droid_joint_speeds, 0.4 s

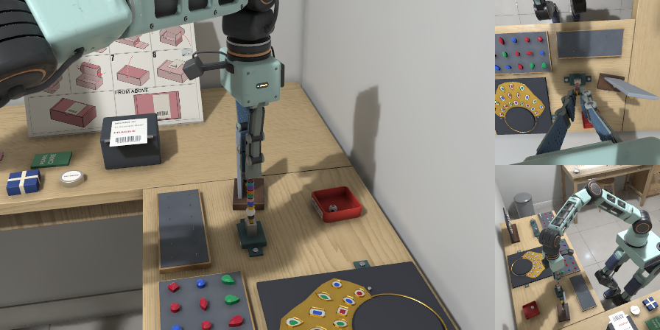R joints 31 55 73 76 -52 85 -150, 598 59 154, -1 -1 -100, -11 99 0, 12. Torso joints 322. Base. Camera 404 -637 594, 22 82 -52, 96 -27 -2

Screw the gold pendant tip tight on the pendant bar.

[-0.07, -0.20, -0.31, 0.03, 0.28, -0.18, 1.80, 1.00, 0.000, 0.000, 0.000, 0.000]
